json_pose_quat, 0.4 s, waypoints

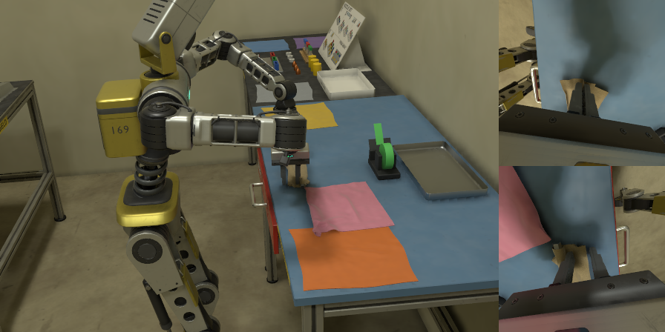R 387 60 896, 2 18 -98, -100 8 0, 30. L 405 247 901, 0 -17 -99, 100 0 0, 2. Base. Camera 198 -1478 1713, 4 90 -44, 100 -7 -6
{"right": {"position": [0.387, 0.060, 0.896], "rotation": [0.066, -0.674, 0.733, 0.059], "gripper": 0.030}, "left": {"position": [0.405, 0.247, 0.901], "rotation": [0.061, 0.706, 0.703, -0.060], "gripper": 0.002}, "base": [0.000, 0.000, 0.000]}

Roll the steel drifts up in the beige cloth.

{"right": {"position": [0.387, 0.060, 0.895], "rotation": [0.062, -0.674, 0.734, 0.058], "gripper": 0.024}, "left": {"rotation": [0.060, 0.706, 0.703, -0.060], "gripper": 0.001}}
